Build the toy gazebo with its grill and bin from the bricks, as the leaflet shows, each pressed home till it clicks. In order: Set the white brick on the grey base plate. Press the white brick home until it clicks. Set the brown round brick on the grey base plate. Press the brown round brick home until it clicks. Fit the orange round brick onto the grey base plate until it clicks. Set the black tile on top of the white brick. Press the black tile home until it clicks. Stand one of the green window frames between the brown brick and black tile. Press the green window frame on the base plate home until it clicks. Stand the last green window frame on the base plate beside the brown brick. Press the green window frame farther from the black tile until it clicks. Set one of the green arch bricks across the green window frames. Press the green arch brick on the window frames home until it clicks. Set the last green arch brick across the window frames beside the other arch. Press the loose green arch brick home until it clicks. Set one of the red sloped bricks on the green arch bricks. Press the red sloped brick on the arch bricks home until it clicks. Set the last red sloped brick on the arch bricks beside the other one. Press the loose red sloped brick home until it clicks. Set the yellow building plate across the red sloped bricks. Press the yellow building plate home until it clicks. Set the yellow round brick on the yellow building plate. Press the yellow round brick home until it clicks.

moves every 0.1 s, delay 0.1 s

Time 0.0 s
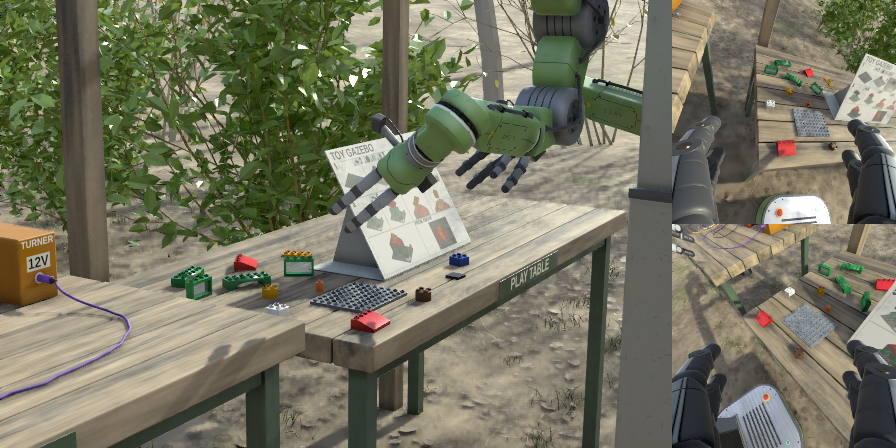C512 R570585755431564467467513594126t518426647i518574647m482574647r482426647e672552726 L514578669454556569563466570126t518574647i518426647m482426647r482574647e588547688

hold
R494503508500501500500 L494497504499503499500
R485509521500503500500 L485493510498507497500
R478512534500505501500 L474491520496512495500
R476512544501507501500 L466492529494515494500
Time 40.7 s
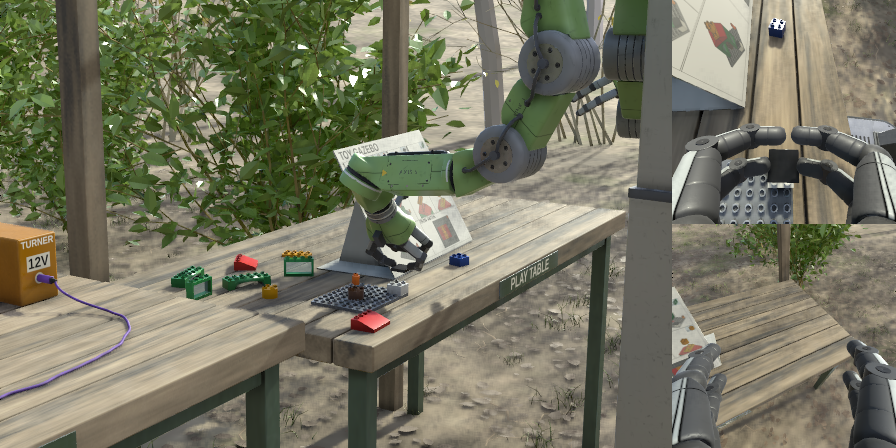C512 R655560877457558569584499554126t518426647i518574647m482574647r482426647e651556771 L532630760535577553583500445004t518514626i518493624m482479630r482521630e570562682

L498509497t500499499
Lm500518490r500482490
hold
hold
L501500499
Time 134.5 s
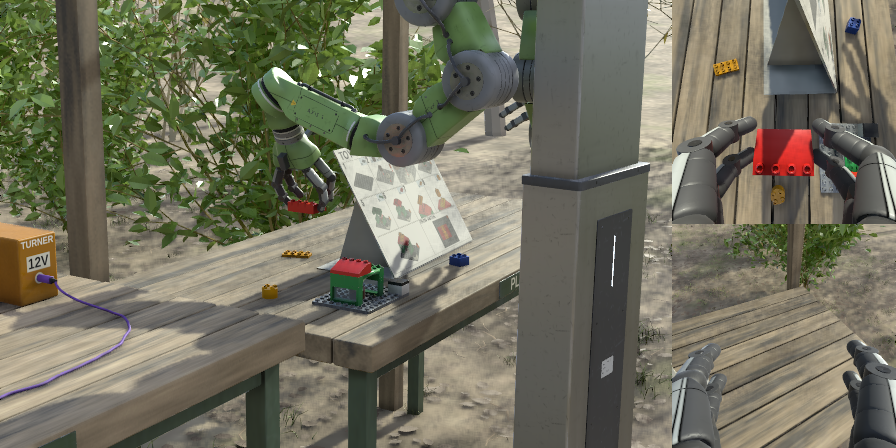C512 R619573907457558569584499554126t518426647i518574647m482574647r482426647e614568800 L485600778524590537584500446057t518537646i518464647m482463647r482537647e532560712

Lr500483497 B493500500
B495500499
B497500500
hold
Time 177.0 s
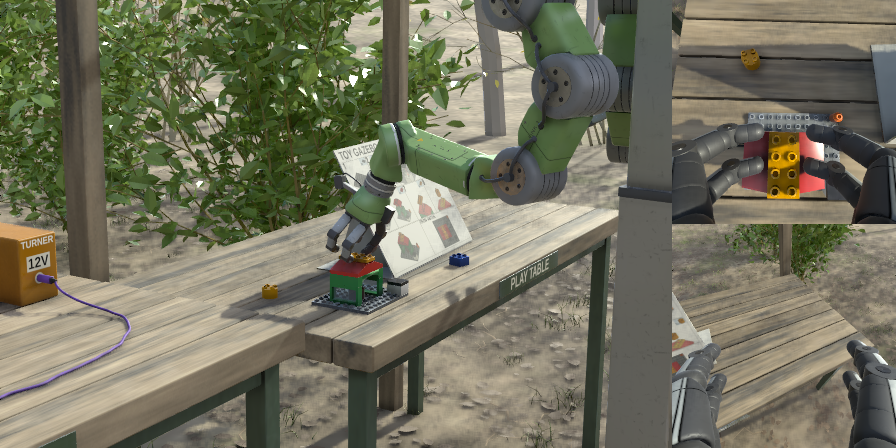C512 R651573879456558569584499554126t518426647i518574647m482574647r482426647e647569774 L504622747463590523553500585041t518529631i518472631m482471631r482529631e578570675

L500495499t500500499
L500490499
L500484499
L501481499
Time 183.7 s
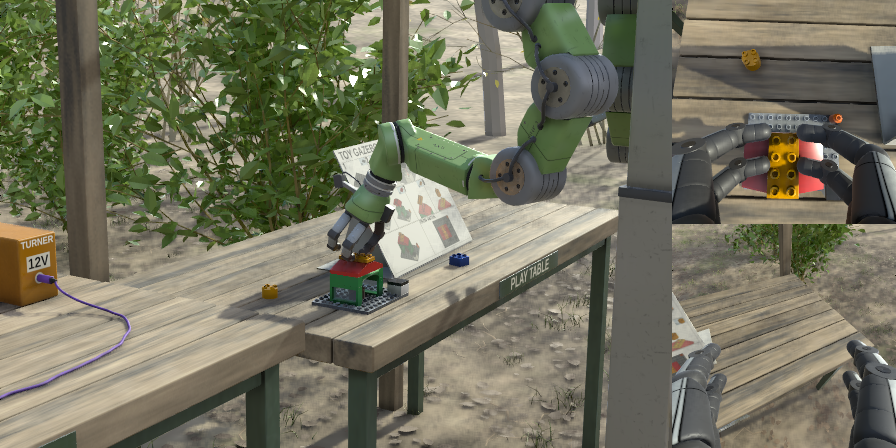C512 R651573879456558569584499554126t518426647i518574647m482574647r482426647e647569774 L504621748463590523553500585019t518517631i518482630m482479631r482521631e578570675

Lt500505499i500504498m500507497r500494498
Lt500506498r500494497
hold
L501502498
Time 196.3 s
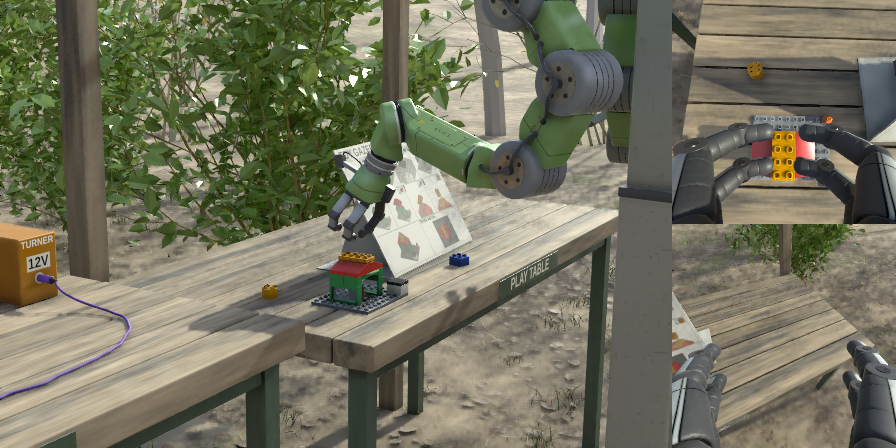C512 R651573879456558569584499554126t518426647i518574647m482574647r482426647e647569773 L504612747463590523553500585019t518519631i518484630m482484631r482516631e578567676

Lt500496500i500505500m500505500r500495500
Lt500496500i500505500m500505500r500495500
Lt500496500i500505500m500505500r500495500
Lt500496499i500505500m500505500r500495500
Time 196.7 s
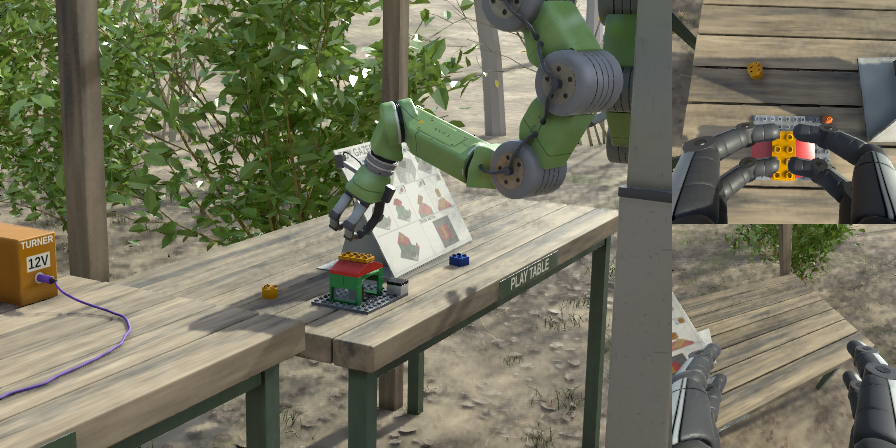C512 R651573879456558569584499554126t518426647i518574647m482574647r482426647e647569773 L504612747463590523553500585008t518514631i518490630m482489631r482511631e578567676

Lt500495499i500505500m500505500r500495500
Lt500495500i500505500m500505500r500495500
Lt500496500
Lt500496500
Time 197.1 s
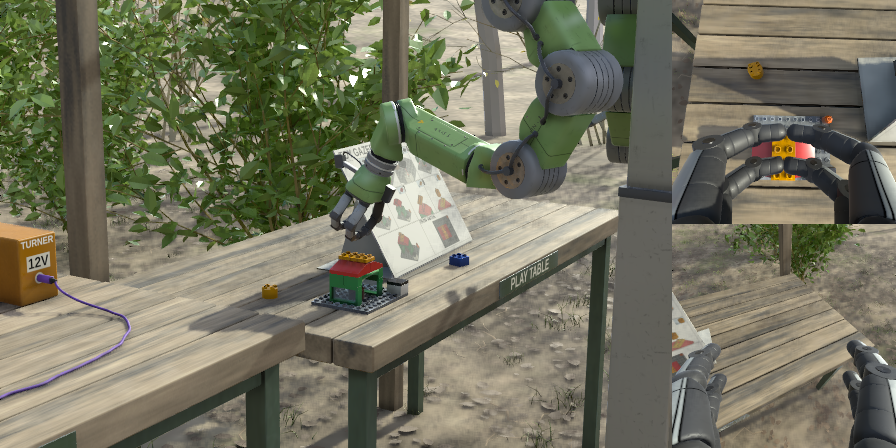C512 R651573879456558569584499554126t518426647i518574647m482574647r482426647e647569773 L504612747463590523553500585000t518509631i518495631m482493631r482507631e578567676

Lt500495500
Lt500498499i500504498m500505497r500495497
Li500505497m500506497r500494497
Lt500499498
hold
L500503499i500504498
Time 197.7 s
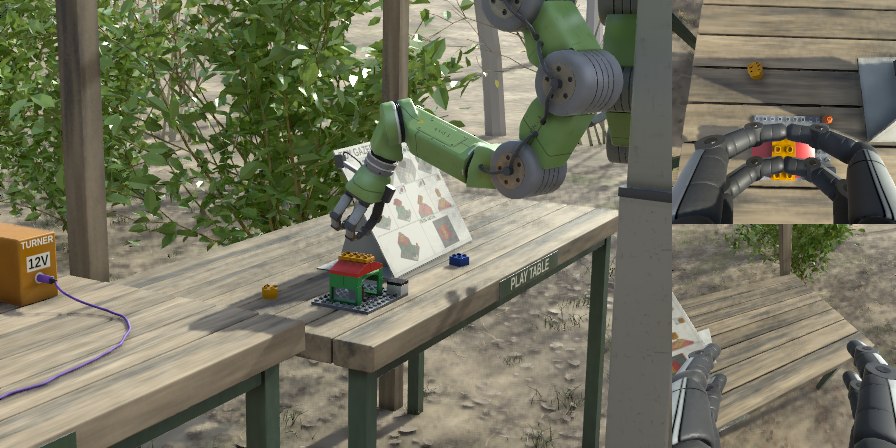C512 R651573879456558569584499554126t518426647i518574647m482574647r482426647e647569773 L504612747463590523553500585000t518508631i518495631m482494631r482506631e578567676

L500510499m500505497r500495497
L500514500i500503498m500504497r500496497
L500513500
L500510499
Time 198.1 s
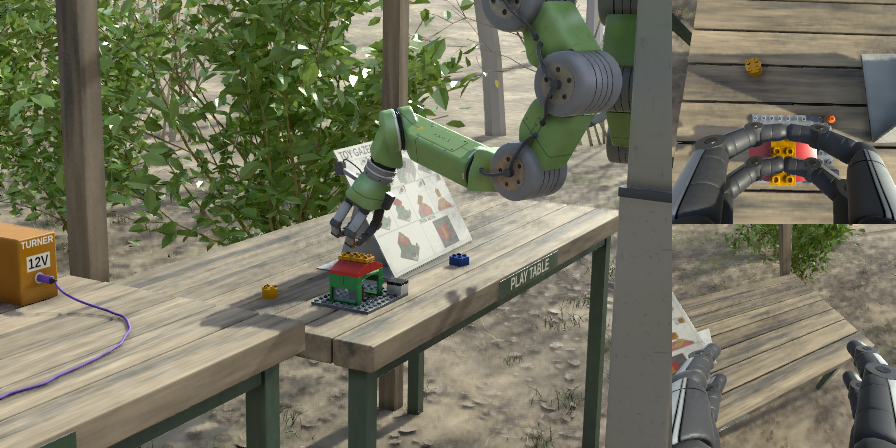C512 R651573879456558569584499554126t518426647i518574647m482574647r482426647e647569773 L504617748463590523553500585000t518508631i518495631m482494631r482506631e578568675

L500509499
L500509499t500499499
L501512498m500503498r500497498
L502513497
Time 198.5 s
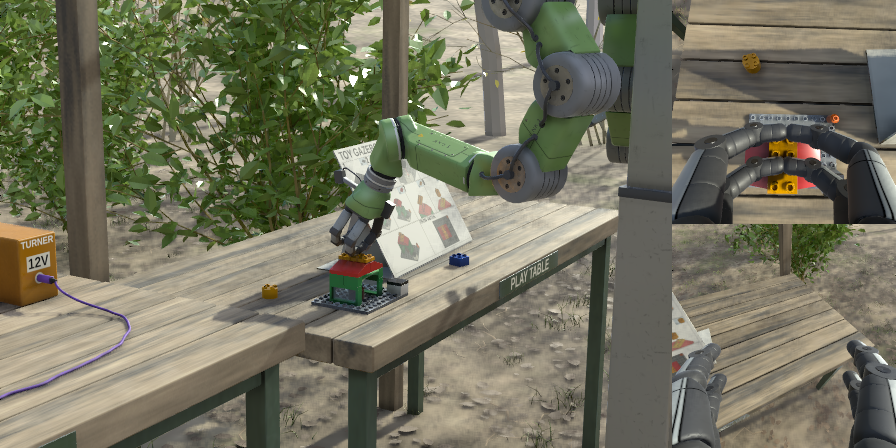C512 R651573879456558569584499554126t518426647i518574647m482574647r482426647e647569773 L504620748463590524553500585000t518508631i518495630m482494630r482506630e578569675

L503517496
L503520495r500498500
L503522494m500503500
L504526493
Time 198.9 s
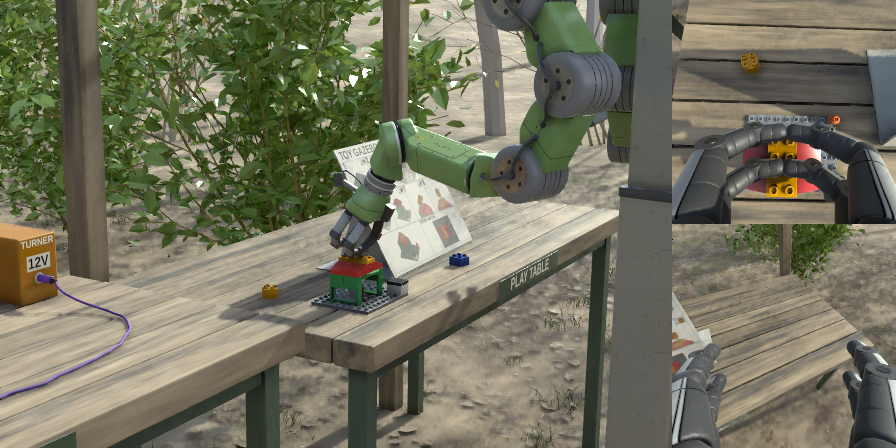C512 R652573879456557569584499554126t518426647i518574647m482574647r482426647e647569773 L504621748462589524553499585000t518508631i518495630m482494627r482506627e578569675

L505529493m500502502
L505531492
Li500502498r500498503
L505522493
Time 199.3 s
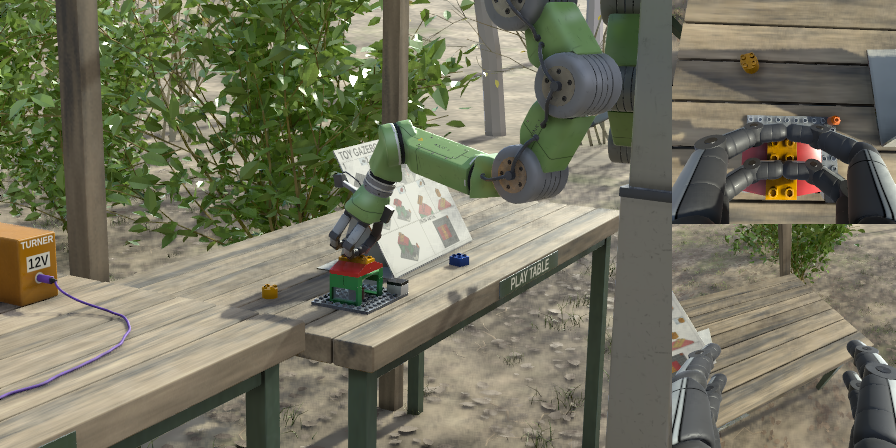C512 R652573879456557569584499554126t518426647i518574647m482574647r482426647e647569773 L504621748463589524553499585000t518508630i518495630m482493625r482506625e577569676

L504510494
L503497496
L501483498
L500473499
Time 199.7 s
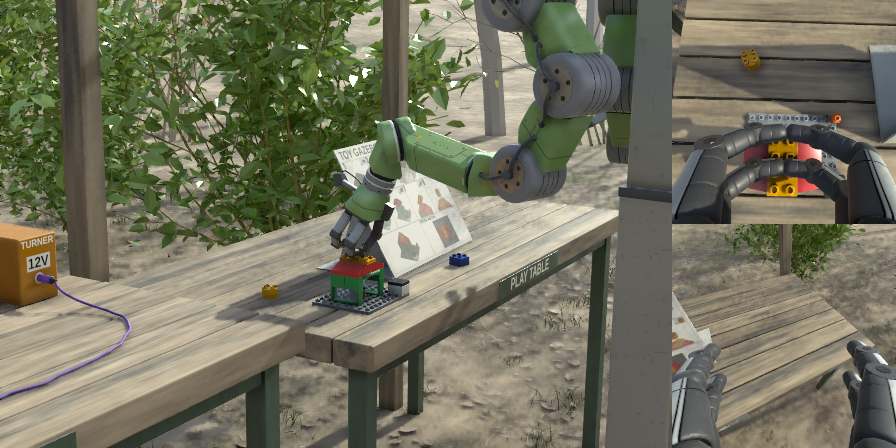C512 R651573879456558569584499554126t518426647i518574647m482574647r482426647e647569773 L504619748464591523553500585000t518508630i518495630m482493630r482506630e578569676

L500469499
L500478499
L500490499
hold
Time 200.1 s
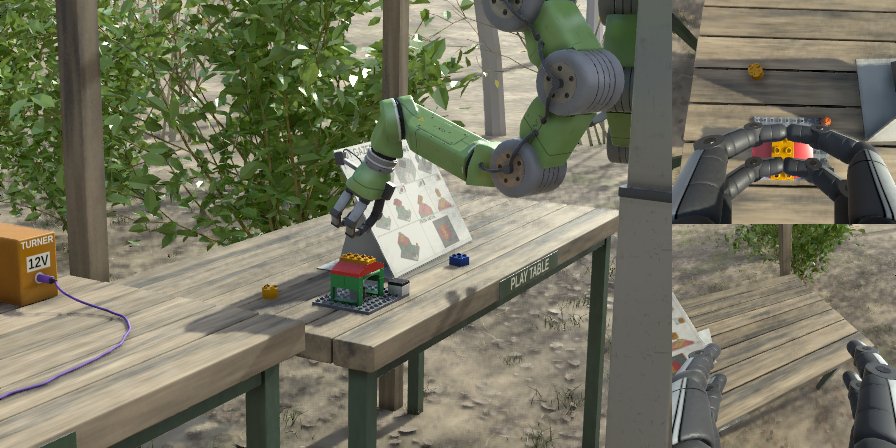C512 R652573879456558569584499554126t518426647i518574647m482574647r482426647e647569773 L504610748463590523553500585000t518508630i518495630m482493630r482506630e577567676

Lt500499499
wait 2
Li500502500r500498500
Lt500505505i500494507m500494506r500506506
Lt500528517i500469518m500470518r500531518
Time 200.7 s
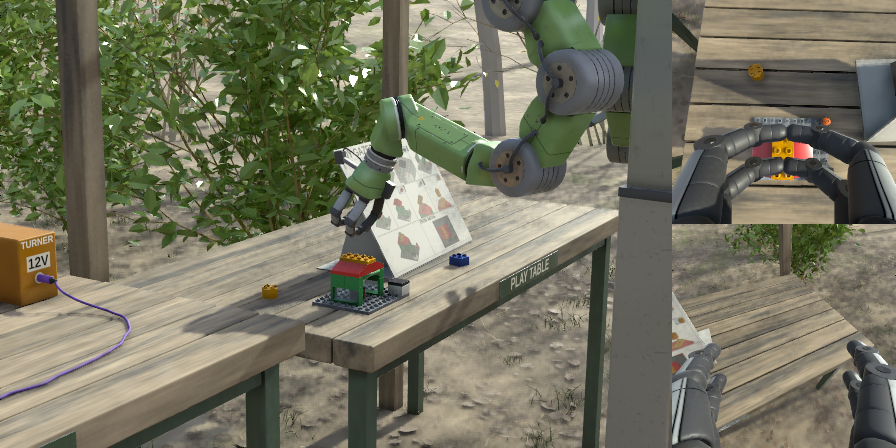C512 R651573879456558569584499554126t518426647i518574647m482574647r482426647e647569773 L504610748463590523553500585000t518509631i518494632m482492632r482507632e577567676

Lt500553518i500446518m500446518r500555518
Lt500555509i500444509m500444509r500556509
Lt500538500i500458499m500458499r500542499
Lt500517497r500521496
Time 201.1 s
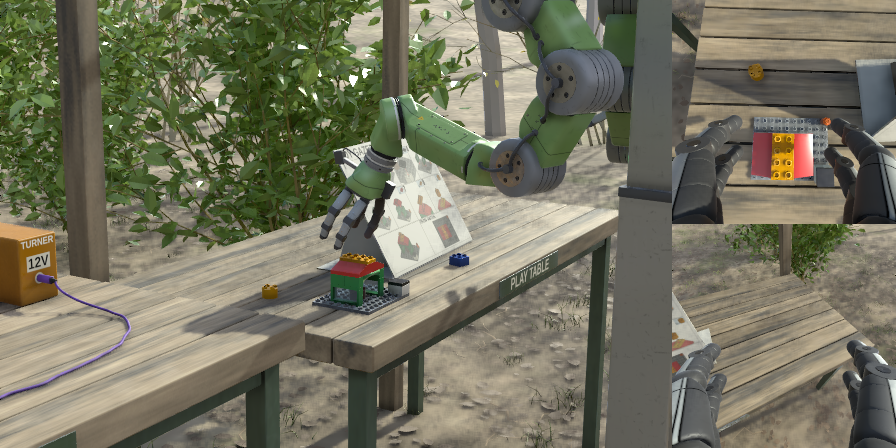C512 R651573879456558569584499554126t518426647i518574647m482574647r482426647e647569773 L504610748463590523553500585118t518568648i518435649m482433649r482568649e577567676

Lm500492498r500508498
Lt500503499r500501499
L498498500500499500500t500494500i500502500m500504500r500496500
L491491501500498500500t500487500i500509500m500509500r500491500
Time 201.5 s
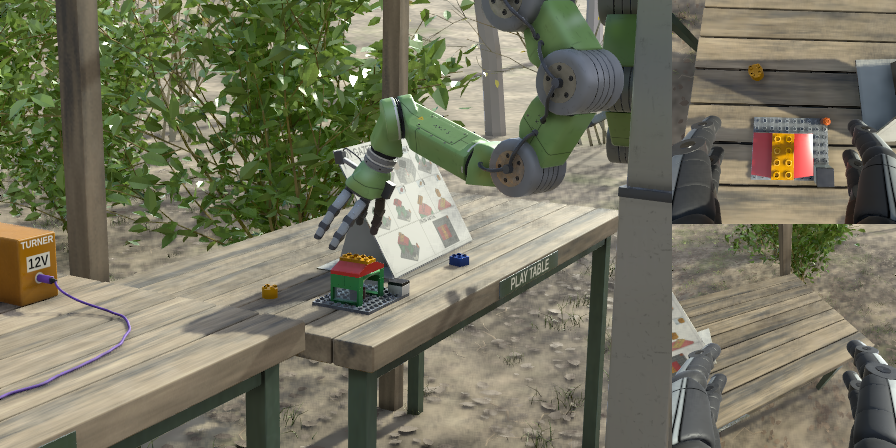C512 R651573879456558569584499554126t518426647i518574647m482574647r482426647e647569773 L504610748463590523553500585126t518573647i518427647m482426647r482574647e577567676

L481487502500496501500i500511500m500511500r500489500
L466491504501492502500t500491499i500509499m500510499r500490499
L456500505501489502500t500494500i500509499m500510499r500490499
L450507506501488502500t500495500i500510499m500510499r500490499
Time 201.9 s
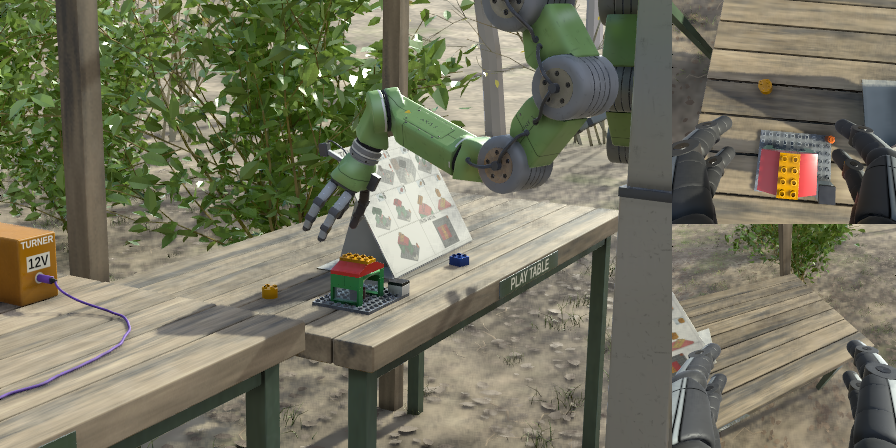C512 R651573879456558569584499554126t518426647i518574647m482574647r482426647e647569773 L491607749459589520544500590103t518559647i518440647m482440647r482560647e570566683

L450511507502488503500t500495500i500511500m500511500r500488500
L452516506501487503500t500495500i500512500m500512500r500488500
L455521505501487503500t500494500i500512500m500512500r500487500
L462526504501488504500t500493500i500512500m500512500r500488500
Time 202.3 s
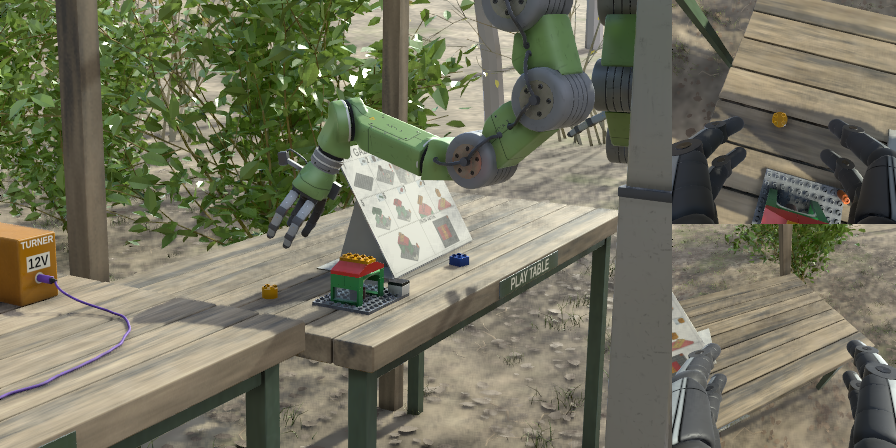C512 R651573879456558569584499554126t518426647i518574647m482574647r482426647e647569773 L471613752454588513527500596082t518552647i518454647m482454647r482545646e558566693

L471529503501490504500t500492500i500512500m500512500r500488500
L484528502501493503500t500492500i500512500m500512500r500489500
L493522500501496502500t500491500i500505500m500505500r500495500
L499513499t500491500i500505500m500505500r500496500
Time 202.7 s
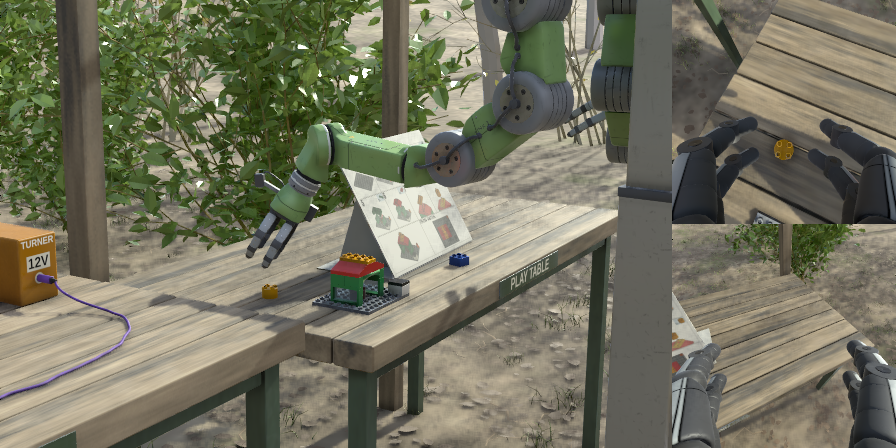C512 R651573879456558569584499554126t518426647i518574647m482574647r482426647e647569773 L462624753450586508516500599059t518542647i518467647m482467647r482533647e553567698

Lt500489500
Lt500494499i500512498m500512498r500488498
Lt500499500i500501500m500501500r500499500
Lt500498500i500502500m500501500r500498500
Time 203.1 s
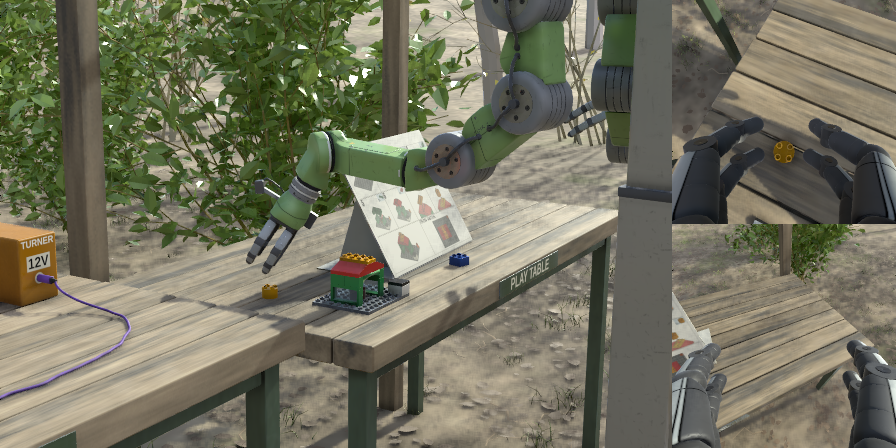C512 R651573879456558569584499554126t518426647i518574647m482574647r482426647e647569773 L462625753449586508516500599043t518533646i518474646m482474646r482526646e553567698

Li500496501m500496501r500504501
L500500500
Lm500498500
L501500499
hold
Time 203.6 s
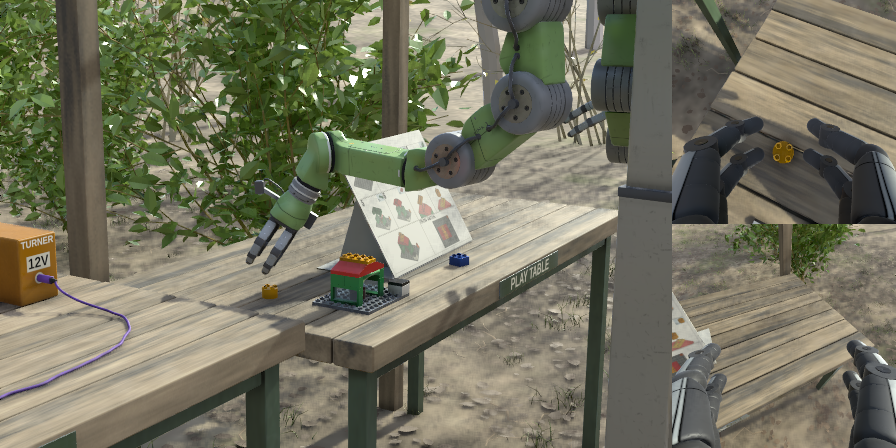C512 R651573879456558569584499554126t518426647i518574647m482574647r482426647e647569773 L462626753449586508516500599045t518531647i518470647m482470647r482530647e553567698

L500500499
hold
L500505499
L501513499
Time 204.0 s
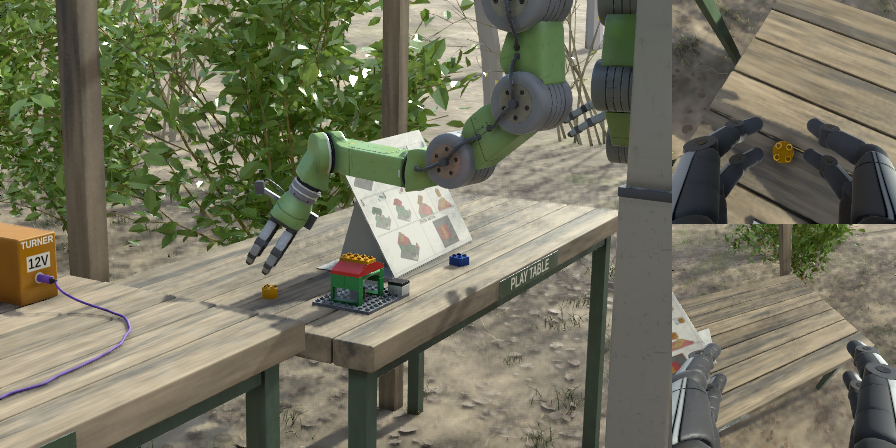C512 R651573879456558569584499554126t518426647i518574647m482574647r482426647e647569773 L462626753449586508516500599045t518531647i518470647m482470646r482530647e553567698

L501520499
L500523499i500501500r500499500
L500522499t500494500i500506500m500506500r500495500
L500517498t500489500m500510500
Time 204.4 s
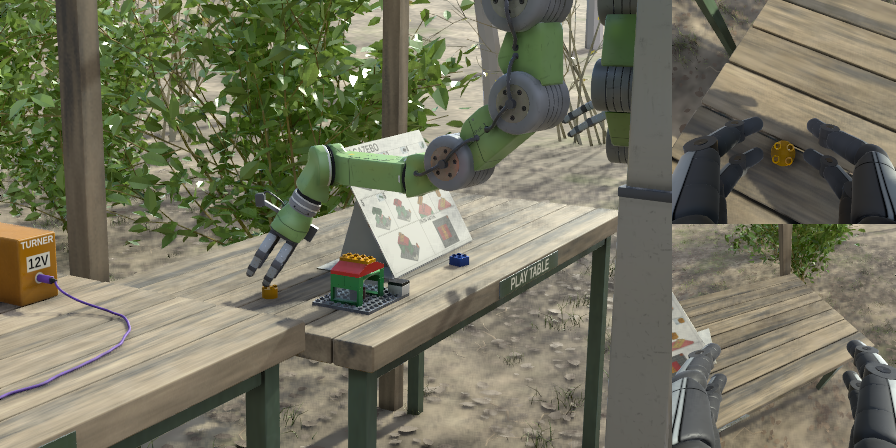C512 R651573879456558569584499554126t518426647i518574647m482574647r482426647e647569773 L462635753449586508516500599044t518531647i518471647m482470646r482530647e552569698

L500509499t500495500i500506500m500505500r500495500
Lt500495500i500505500m500505500r500495500
Lt500499500i500501500m500501500r500498500
Lt500493498i500509497m500509497r500492497
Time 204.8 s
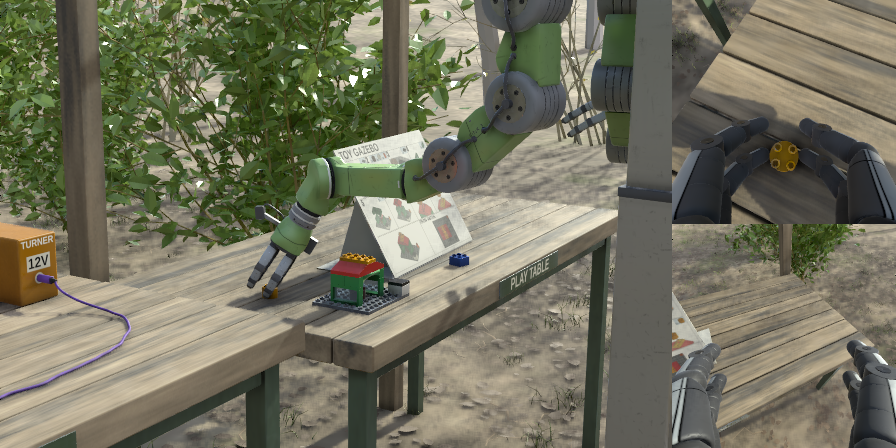C512 R651573879456558569584499554126t518426647i518574647m482574647r482426647e647569773 L462638753449586508516500599028t518522647i518478647m482477647r482524647e552569699

Lt500488496i500517494m500518494r500483494
L501492499t500486495i500520492m500522492r500479492
L502480499500501500500t500492497i500512495m500519493r500482494
L506466498500504500500t500510504i500488505m500500501r500498501
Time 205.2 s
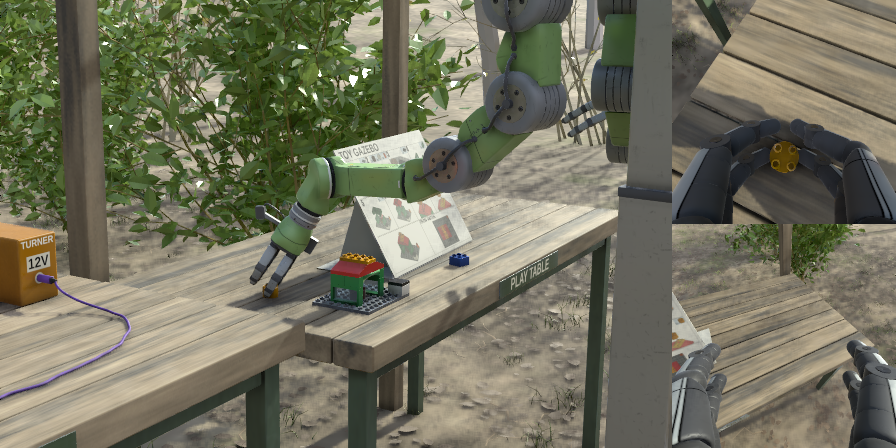C512 R651573879456558569584499554126t518426647i518574647m482574647r482426647e647569773 L463636753449586508516500599000t518509642i518494641m482480646r482522646e552569698

L513456497500506500500
L522454495500507500500m500500501r500497501
L532459493500507500500r500496500e523500483
L540468491500507499500e527503479
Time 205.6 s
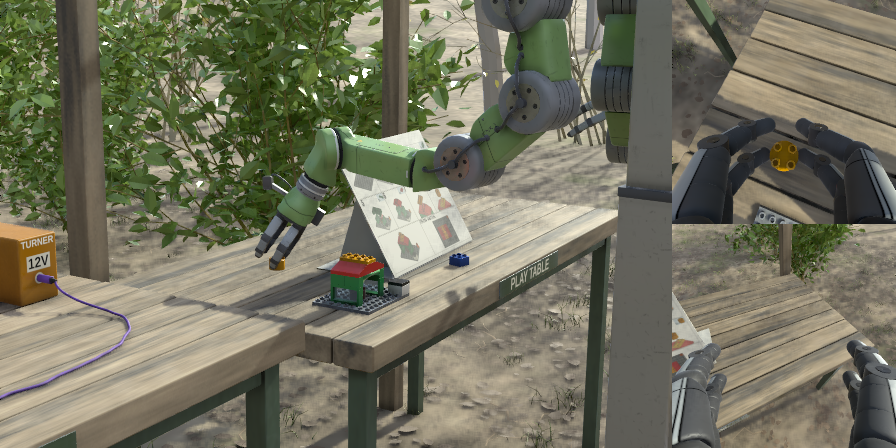C512 R651573879456558569584499554126t518426647i518574647m482574647r482426647e647569773 L469619752450585513525500597023t518520647i518481646m482478647r482523647e560568692

L546475491500507499500i500499500r500496499
L550482491500507500500m500503499r500495499
L552489490499507500500m500504499
L549496489500507499500
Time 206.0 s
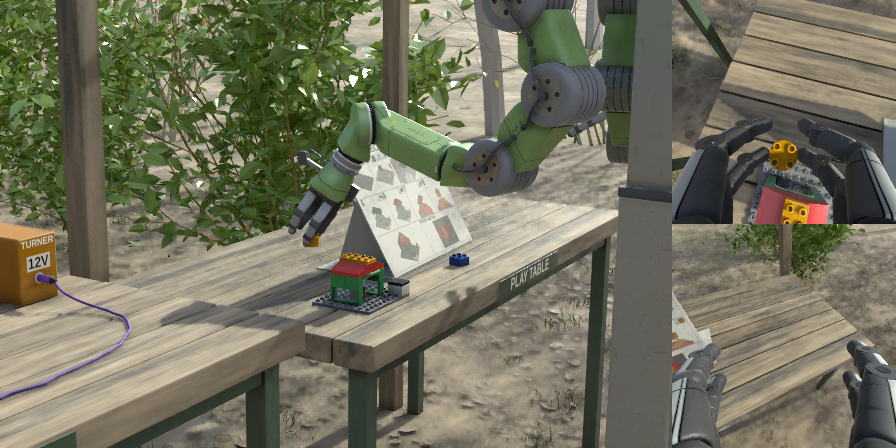C512 R651573879456558569584499554126t518426647i518574647m482574647r482426647e647569773 L489609749451585518534500594025t518521647i518480647m482477647r482522648e573568681

L544503490500507499500r500495498
R500499499 L533510493500505499500m500505498
L519515496m500506498
L508513498500501500500
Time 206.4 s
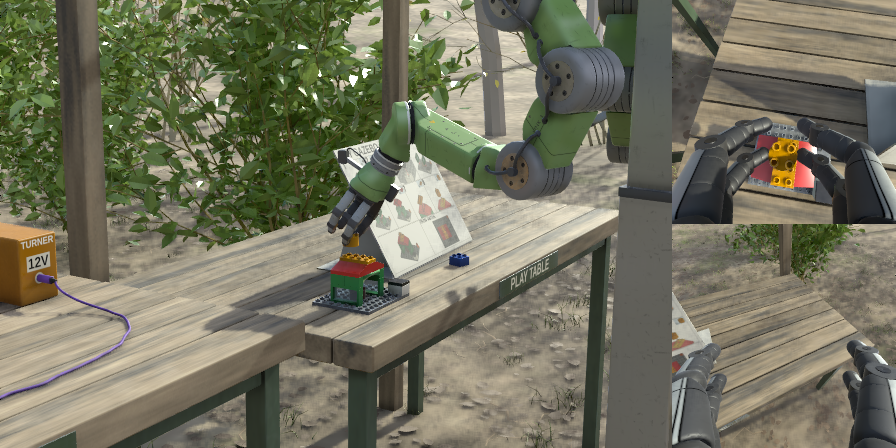C512 R651573879456558569584499554126t518426647i518574647m482574647r482426647e647569773 L505611746453586521542500591025t518521647i518480647m482477647r482521647e580568671

L502506499500501500500m500506498r500495498
hold
Lm500507498r500494498
hold
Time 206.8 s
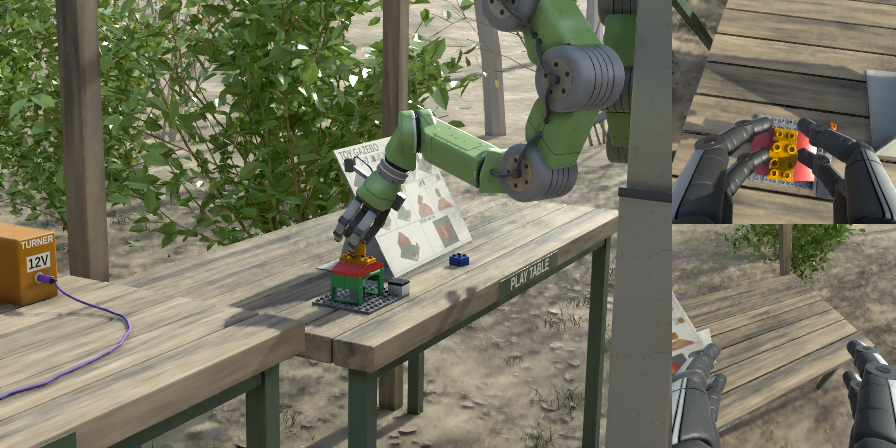C512 R651573879456558569584499554126t518426647i518574647m482574647r482426647e647569773 L506614746453586522543500590025t518521647i518480647m482478647r482522647e581568671

L500501499
L500502499m500507498r500493498
L500503499500499500500m500508498
L500503499
L501503499
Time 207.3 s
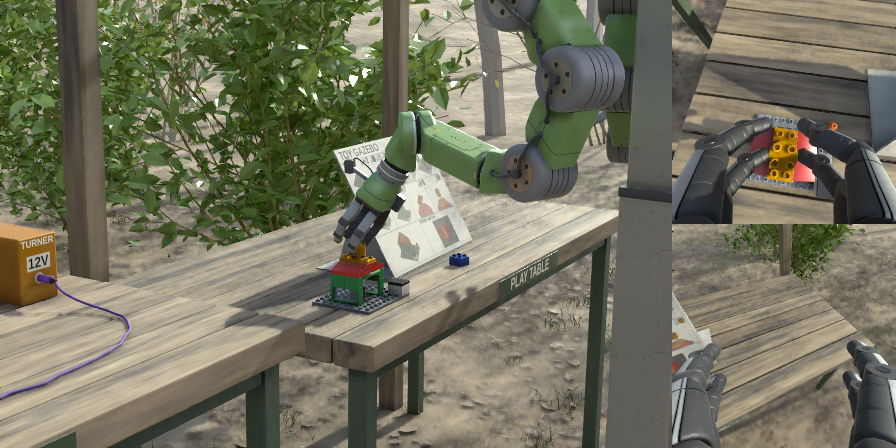C512 R651573879456558569584499554126t518426647i518574647m482574647r482426647e647569773 L506615746453586521542500591025t518521647i518480647m482478647r482522647e581568671

L501503499m500508498r500492498
L500503499
Lm500509498
Lr500492498
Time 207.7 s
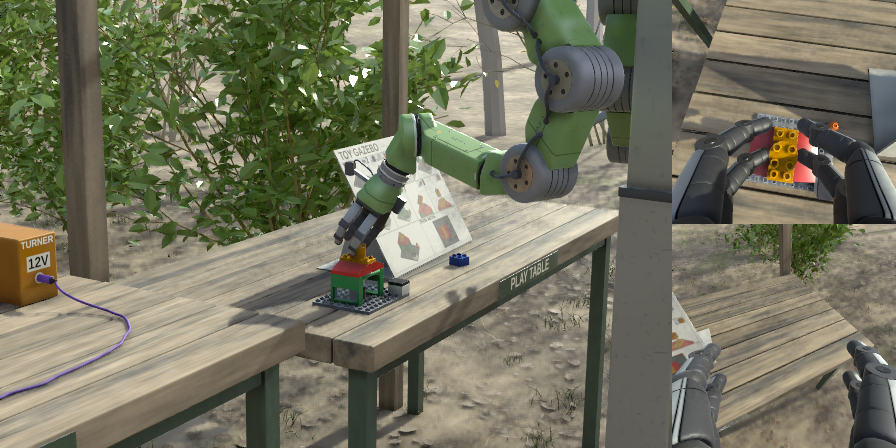C512 R651573879456558569584499554126t518426647i518574647m482574647r482426647e647569773 L506615746453586521542500591025t518521647i518480647m482478647r482522646e581568671

hold
Li500499500
Lt500506500i500494500m500503499r500498499
L500501499t500510500i500490500m500497499r500503499
Lm500496499r500505499
Lm500495499r500506499
